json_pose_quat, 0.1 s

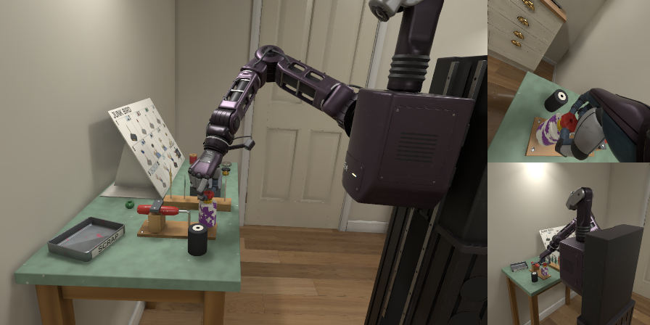R 440 -40 96, 0 0 -100, 36 93 0, 13, tips 15 22 90, 15 56 92, 6 38 53, -8 36 47, -18 35 43. Base. Camera 338 602 400, 3 -95 -30, -100 -5 7
{"arm": {"position": [0.440, -0.040, 0.096], "rotation": [0.002, 0.183, 0.983, 0.000], "gripper": 0.013, "thumb": [0.015, 0.022, 0.090], "index": [0.015, 0.056, 0.092], "middle": [0.006, 0.038, 0.053], "ring": [-0.008, 0.036, 0.047], "little": [-0.018, 0.035, 0.043]}, "base": [0.000, 0.000, 0.000]}

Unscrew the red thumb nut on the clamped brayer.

{"arm": {"position": [0.441, -0.041, 0.096], "rotation": [0.001, 0.105, 0.994, 0.001], "gripper": 0.000, "thumb": [0.015, 0.029, 0.088], "index": [0.017, 0.045, 0.087], "ring": [-0.008, 0.035, 0.048]}}
